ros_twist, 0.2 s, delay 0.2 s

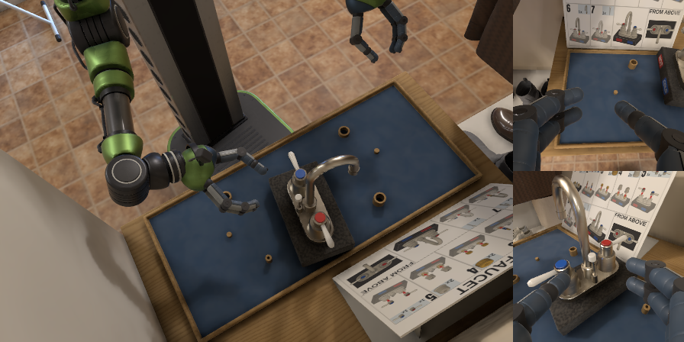R 535 -192 181, 76 53 -38, 59 -81 4, 59, tips 0 -39 145, 12 37 146, -12 37 147. L 490 203 210, 74 -21 -64, -28 -96 0, 33, tips 0 26 146, 12 -24 147, -12 -24 146. Base. Camera 833 -324 914, -40 19 -90, 63 76 -12

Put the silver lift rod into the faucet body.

right_twist: {linear: {x: -0.003, y: -0.003, z: 0.002}, angular: {x: 0.00, y: 0.03, z: -0.01}}
right_gripper: {position: 0.060}
right_thumb: {thumb_x: 0.000, thumb_y: 0.000, thumb_z: 0.000}
right_index: {index_x: 0.000, index_y: 0.000, index_z: 0.000}
right_middle: {middle_x: 0.000, middle_y: 0.000, middle_z: 0.000}
left_twist: {linear: {x: 0.000, y: 0.000, z: 0.000}, angular: {x: 0.00, y: 0.00, z: 0.00}}
left_gripper: {position: 0.033}
left_thumb: {thumb_x: 0.000, thumb_y: 0.000, thumb_z: 0.000}
left_index: {index_x: 0.000, index_y: 0.000, index_z: 0.000}
left_middle: {middle_x: 0.000, middle_y: 0.000, middle_z: 0.000}
cmd_vel: {linear: {x: 0.000, y: 0.000}, angular: {z: 0.00}}
